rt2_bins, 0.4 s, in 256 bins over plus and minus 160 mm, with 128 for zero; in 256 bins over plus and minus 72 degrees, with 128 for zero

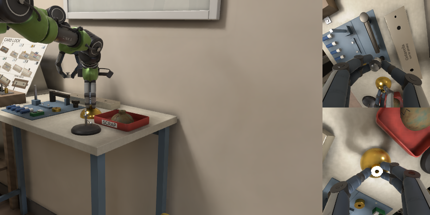R 606 25 929, -4 -5 -100, -57 -82 7, 17, tips 0 -18 145, 12 17 147, -12 15 147. L 618 214 1017, -10 3 -99, 96 -28 -10, 16, tips 0 17 145, 12 -15 146, -12 -16 146. Base. Camera 12 -927 1196, 70 68 -24, 70 -71 4

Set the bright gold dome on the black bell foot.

0 127 127 149 128 128 128 251 128 128 128 128 127 128 128 127 128 128 128 128 128 128 128 253 128 128 128 128 128 128 128 128 128 128 128 128
